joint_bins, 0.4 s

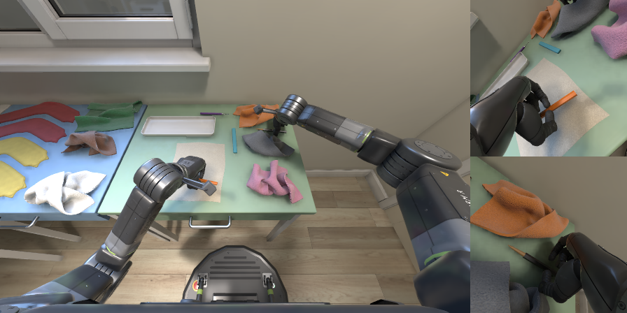R joints 76 32 -80 80 -140 67 -116, 640 -173 767, 0 0 -100, 99 -16 0, 10, tips 17 29 106, 18 65 108, 6 44 74, -10 40 66, -22 39 59. L joints 19 20 -28 136 12 -101 25, 385 120 788, 0 1 -100, -97 24 0, 0, tips 18 -36 106, 19 -56 108, 6 -44 64, -10 -42 57, -22 -42 52. Torso joints 216. Base. Head 0 48. Camera 129 0 1291, 58 0 -82, 0 -100 0

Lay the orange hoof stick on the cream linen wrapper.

126 128 127 127 127 126 129 26 128 128 128 128 128 128 128 128 128 128 128 128 128 128 128 114 126 126 129 98 129 150 1 128 128 128 128 128 128 128 128 128 128 128 128 128 128 128 128 128 128 128 128 128
